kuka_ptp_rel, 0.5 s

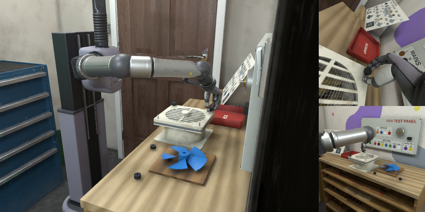R joints 100 27 76 68 -59 -53 -34, 602 -10 110, 0 -2 -100, 41 91 -2, 25, tips 12 20 104, 20 58 105, 5 58 105, -8 36 47. Torso joints 698. Base. Camera 803 -1007 463, -38 86 -33, 91 41 0

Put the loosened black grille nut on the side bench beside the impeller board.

PTP_REL {A1 18.19, A2 -9.24, A3 -23.35, A4 14.27, A5 -28.17, A6 7.13, A7 81.29}
GRIP(26.5)
SET_middle({middle_x 0.0, middle_y 1.1, middle_z 0.0})
SET_ring({ring_x 0.0, ring_y -1.9, ring_z 7.1})
SET_torso({t1 -1.3})
